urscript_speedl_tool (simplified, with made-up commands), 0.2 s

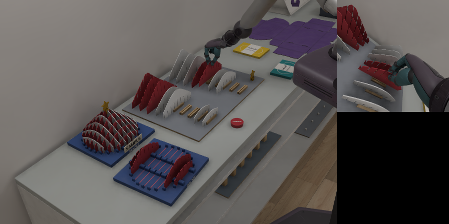R 130 889 1648, -13 99 11, -79 -17 60, 0, tips 15 39 125, 24 52 126, 6 53 126, -10 40 63, -21 39 56. Base. Camera 997, -4 57 82, 100 7 0

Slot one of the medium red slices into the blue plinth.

speedl(in_tool([0.001, 0.006, -0.015, 0.00, 0.00, 0.00]), a=5)
rq_move(255)
set_thumb([0.000, 0.000, 0.000])
set_index([0.000, 0.000, 0.000])
set_middle([0.000, 0.000, 0.000])
set_ring([0.000, 0.000, 0.000])
set_little([0.000, 0.000, 0.000])
set_base([0.000, 0.000, 0.00])
